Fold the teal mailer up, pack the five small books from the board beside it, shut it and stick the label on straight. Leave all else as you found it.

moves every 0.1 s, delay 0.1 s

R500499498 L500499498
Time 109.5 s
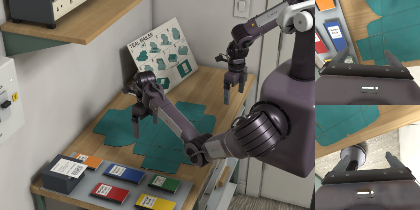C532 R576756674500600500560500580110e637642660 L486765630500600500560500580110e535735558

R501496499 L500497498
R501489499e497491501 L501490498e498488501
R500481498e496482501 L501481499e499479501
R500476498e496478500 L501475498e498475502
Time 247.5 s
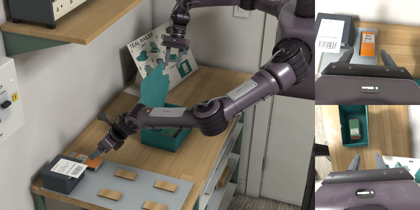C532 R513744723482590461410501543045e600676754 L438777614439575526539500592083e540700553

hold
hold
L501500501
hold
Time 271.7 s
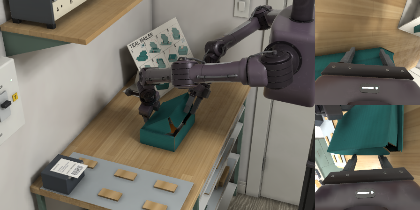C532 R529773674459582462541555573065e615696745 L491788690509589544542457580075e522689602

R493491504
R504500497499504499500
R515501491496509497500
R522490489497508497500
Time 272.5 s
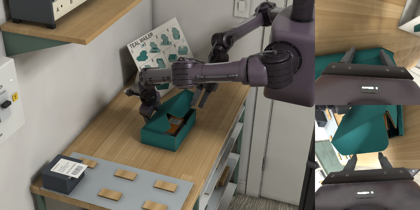C532 R538761670459583462550555566065e619693747 L491788690510589544542456580075e522689602

R497465501496506493500
R497481501498503496500
R499494499
hold
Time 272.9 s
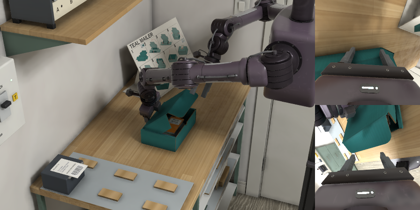C532 R538750670462584461559554560083e618687748 L491788690510589544542457580075e522689602

hold
hold
hold
R488498506
R477499513499500499500
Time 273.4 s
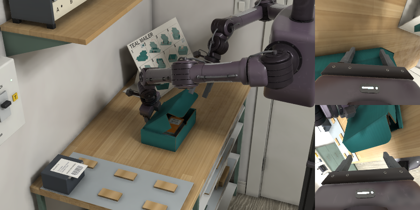C532 R538750670462584461559554560095e618687748 L492788690510589544542457580075e522689602

R479511512
R487524506
R490527504
R487523505
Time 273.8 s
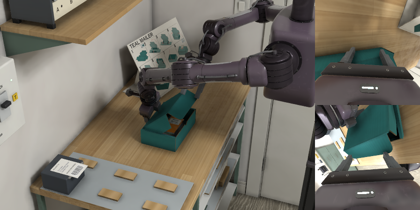C532 R530755675463584460560554559095e614689747 L491788690510589544542457580075e522689602

R485518506
R486514506
R492512503
R499512500
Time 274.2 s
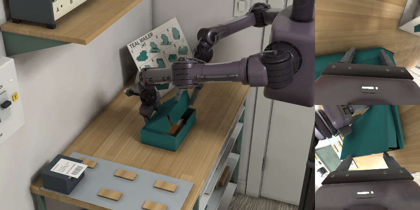C532 R524764677464584460560554559095e611693745 L491788690509589544542457580075e522689602

R503517498503501500500
R504519496505501499500
R504518495509502497500e483502491
R503515495513503495500
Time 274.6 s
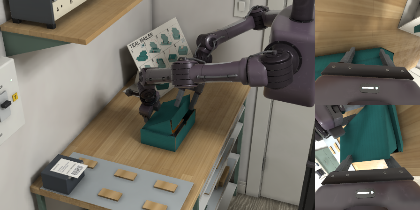C532 R524770677464585463561552560096e610696743 L491788690509589544542457580075e522689602

R503511495515503494500
R505509495514503494500
R509502494509502495500
R514498493503501496500
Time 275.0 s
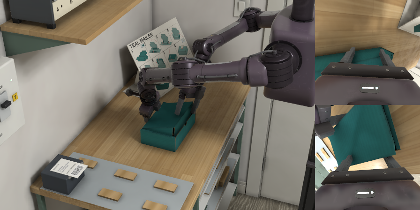C532 R526776675470593481568535565095e600695738 L491788690509589544542457580075e522689602

R516497493499501498500e502505499
R514499494498501498500e507512500
R509507497498501498500
R504516498498501497500
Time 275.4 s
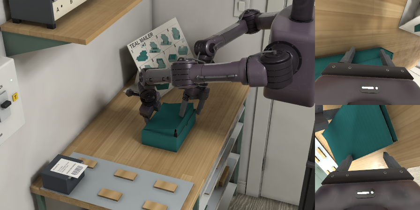C532 R531775673473595482571532563095e601698737 L492788690510589544542457580075e522689602

R501520500499501498500
R500519500
R500515500
R501511499
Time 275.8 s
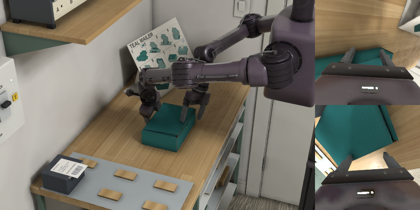C532 R532783672475595480572532562095e602702736 L491788690510589544542457580075e522689602

hold
R501502499
hold
hold
R505479502501500499460 L496477497500500500460
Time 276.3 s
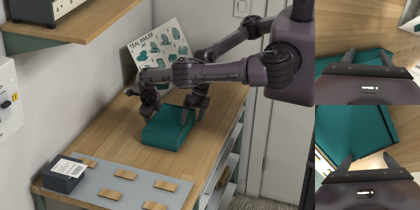C532 R532786672475595481572532562095e602703736 L492788690510589544542457580075e522689602

R507460506501498499460 L492456493500500501460
R502462512503492501460 L489450483499500504460
R496477516505486501500 L490457472497500507500e490466473
R491488518506484500460 L488466463495499511500
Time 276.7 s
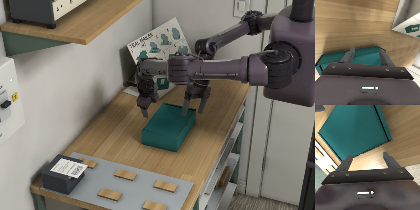C532 R533774676476595481569531566091e603698739 L488774686507590543543458580075e518680595

R488494518506483500460 L487475457493499515466
R488497517506483501473 L486481454492500516500
R489497518506483501500 L487483454492501516500
R489496518506483501500 L488488457492504515500e502481476
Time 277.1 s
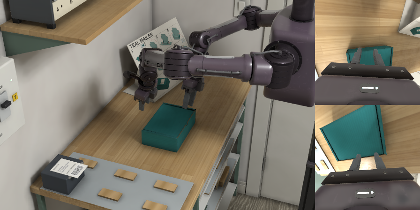C532 R528771684479597484549524584035e601693739 L482762669488593535549476584035e516667580

R489496518506483501500 L489494461491507514500
R489497518506483501500 L489498465490508514500
R489497519506483501500 L490500467490509513500
R489497518507483501500 L490501468491510513500
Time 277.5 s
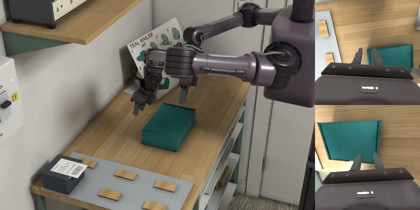C532 R523770692482598488525517595036e597690738 L477759651469592524559498580030e517661570

R489496517507483501500 L490502468491509513500e502502484
R490496517506483501500 L490501467491509513500e502507481
R489496518506484501500 L491501467490509513500e503510479
R489497518506484501500 L491501468490509513500e504510479
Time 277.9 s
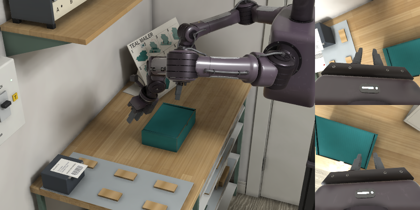C532 R517769700483598492499508600036e594686737 L472759637455587518569522570030e518661561

R490497517506484501500 L490502468490510513500e505512477
R495498511504490501500 L490502468491510514500e508514472
R499498503 L490501467491509514500e510514471
L491501467491509513500e512513471
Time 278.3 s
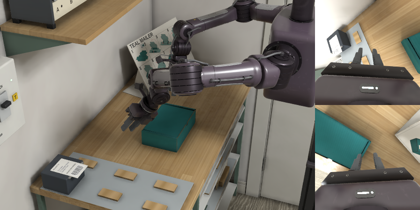C532 R513768707483599496478500598036e592683735 L467760623440579513571545554030e521666549

L491501468491510513500e516514469
L490501468491510513500e517514469
Re497499498 L490501469490510513500e519514471
L490501469490510514500e520513475
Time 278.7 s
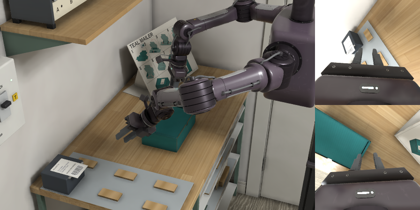C532 R513768706483598497478500598036e592683736 L462761609427568512567565537030e528671535

L490502468491509514500e518510479
L488504469491510514500e513512486
L483506471491510514500e510515491
R501499501 L477510472490510514500e503517499
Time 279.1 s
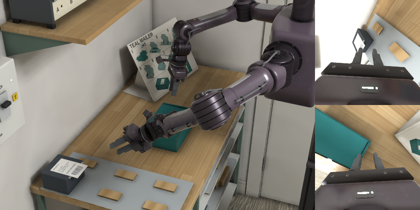C532 R513768706483599497478500598036e592682735 L457763595417554515556581517030e536676525

L471516474490510514500e497520507
L465521477491510513500e489523517
L465522481492509512500e488526521
L478513490495505508500
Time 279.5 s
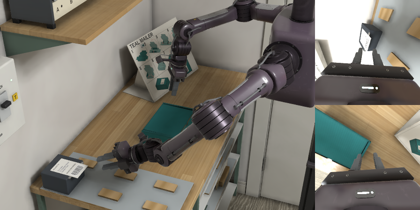C532 R513768706483599497478500598036e592682735 L444770583410540520540592497030e536685526

hold
hold
hold
hold
